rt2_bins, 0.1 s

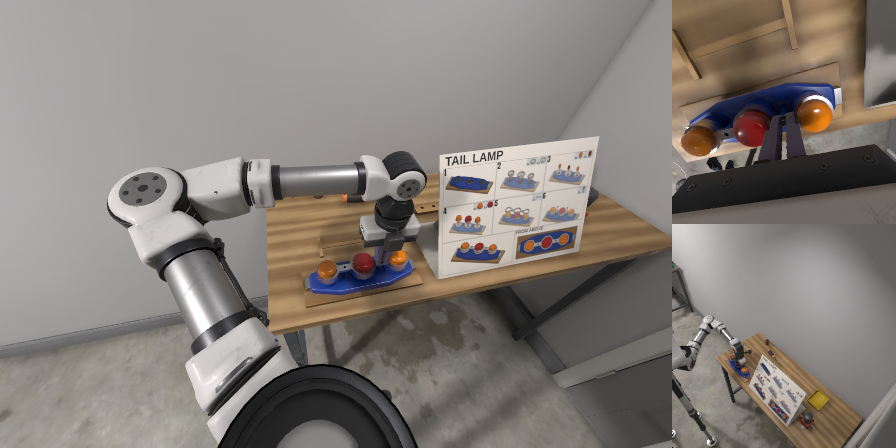R 569 -173 78, 0 1 -100, 1 -100 -1, 8. Base. Camera 250 -13 534, 69 -11 -71, -16 -99 0

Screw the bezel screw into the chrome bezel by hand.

0 128 128 128 128 127 85 255 128 128 128
